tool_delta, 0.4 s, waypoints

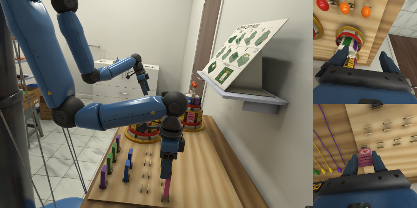R 72 397 514, 0 100 0, 4 0 100, 43. L -28 357 1268, 40 91 -3, 7 0 100, 92. Base. Camera 523, 4 33 94, 99 -11 0

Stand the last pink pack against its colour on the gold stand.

R527636439491484546497 L500500500 B500500500
